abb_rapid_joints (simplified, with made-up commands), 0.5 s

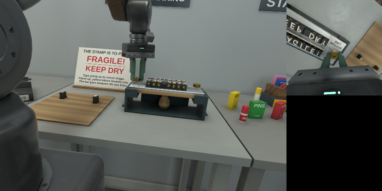R joints 7 42 85 0 53 140, 559 -128 112, 0 0 -100, -55 83 0, 24. Torso joints 468. Base. Camera -85 -207 251, 95 8 -31, 10 -99 6
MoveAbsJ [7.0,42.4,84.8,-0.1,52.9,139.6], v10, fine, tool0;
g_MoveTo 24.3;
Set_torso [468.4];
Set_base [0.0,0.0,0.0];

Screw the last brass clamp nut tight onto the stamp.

MoveAbsJ [7.1,42.4,84.7,0.0,53.0,166.1], v10, fine, tool0;
g_MoveTo 39.3;
Set_base [0.0,-0.1,0.0];
